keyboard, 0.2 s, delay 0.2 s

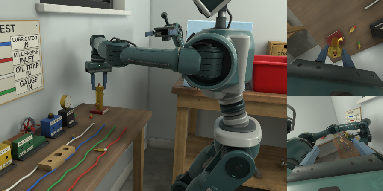R 72 72 1371, -45 7 -89, -88 10 46, 110. L -199 317 1268, 0 100 0, -86 0 -51, 43. Base. Camera 438, 1 27 96, 100 -2 0

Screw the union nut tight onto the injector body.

L> w1 q3 z6
